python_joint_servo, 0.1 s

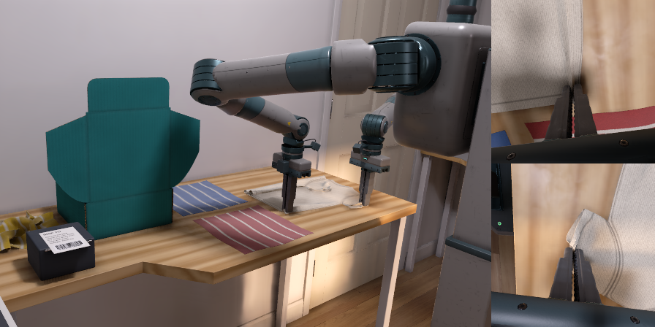R joints 69 37 -111 136 -127 80 21, 341 -148 14, 0 0 -100, 100 -9 0, 4. L joints 81 30 -117 120 -115 68 3, 442 118 15, 0 0 -100, -100 8 0, 5. Torso joints 806. Base. Camera -497 1156 547, 71 -65 -27, -66 -75 6
right.servo_j([1.198, 0.643, -1.938, 2.374, -2.212, 1.405, 0.360])
right.gripper.move(0.004)
left.servo_j([1.409, 0.518, -2.042, 2.100, -2.000, 1.183, 0.048])
left.gripper.move(0.005)
torso.move(0.806)
base.move(0.000, 0.000, 0.000)

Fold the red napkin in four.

right.servo_j([1.197, 0.643, -1.940, 2.368, -2.214, 1.400, 0.352])
right.gripper.move(0.000)
left.servo_j([1.407, 0.517, -2.043, 2.096, -2.001, 1.180, 0.046])
left.gripper.move(0.004)
